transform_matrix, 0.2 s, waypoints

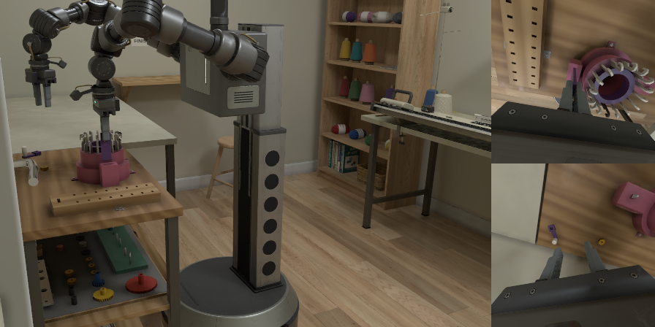R 612 -286 211, 0 1 -100, -50 87 1, 42. L 482 101 162, 1 0 -100, -3 -100 0, 5. Base. Camera 807 1631 531, -45 -85 -29, -88 47 2
right matrix: -0.868 -0.497 0.000 0.612 -0.497 0.868 0.006 -0.286 -0.003 0.005 -1.000 0.211; gripper: 0.042
left matrix: 1.000 -0.026 0.008 0.482 -0.026 -1.000 0.000 0.101 0.008 -0.001 -1.000 0.162; gripper: 0.005
base: 0.000 0.000 0.000

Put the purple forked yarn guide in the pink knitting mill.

right matrix: -0.868 -0.496 0.004 0.636 -0.496 0.868 0.000 -0.333 -0.003 -0.002 -1.000 0.184
left matrix: 1.000 -0.023 0.003 0.478 -0.023 -1.000 -0.002 0.098 0.004 0.002 -1.000 0.155; gripper: 0.000
